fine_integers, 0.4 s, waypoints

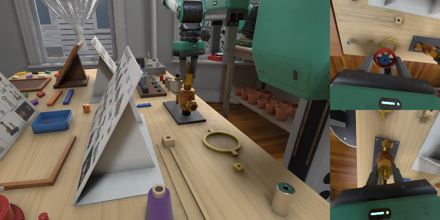R 381 -128 161, 0 0 -100, 91 42 0, 35. L 382 118 271, -1 0 -100, 0 -100 0, 59. Base. Camera 607 578 344, -18 -90 -40, -98 20 0
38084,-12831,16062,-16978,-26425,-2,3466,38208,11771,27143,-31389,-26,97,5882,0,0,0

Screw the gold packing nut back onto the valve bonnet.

38089,-12855,16101,-16872,-26511,-7,4866,38190,11761,27173,-31386,-25,95,4888,3,8,3
